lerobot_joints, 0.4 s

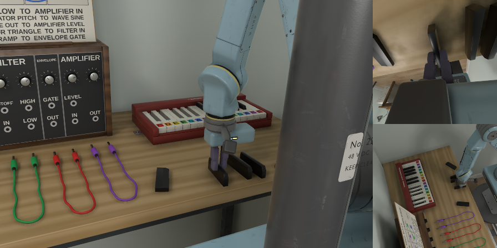R joints 14 31 13 139 -35 15 30, 394 -16 34, 0 0 -100, -9 -100 0, 10. Torso joints 494. Camera -220 361 415, 84 -41 -37, -42 -91 4
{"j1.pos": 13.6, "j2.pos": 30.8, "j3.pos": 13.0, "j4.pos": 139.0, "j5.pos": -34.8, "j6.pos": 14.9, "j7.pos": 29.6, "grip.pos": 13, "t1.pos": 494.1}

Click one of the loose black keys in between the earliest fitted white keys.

{"j1.pos": 17.7, "j2.pos": 28.3, "j3.pos": 17.9, "j4.pos": 137.9, "j5.pos": -34.4, "j6.pos": 20.0, "j7.pos": 26.7, "grip.pos": 1, "t1.pos": 493.7}
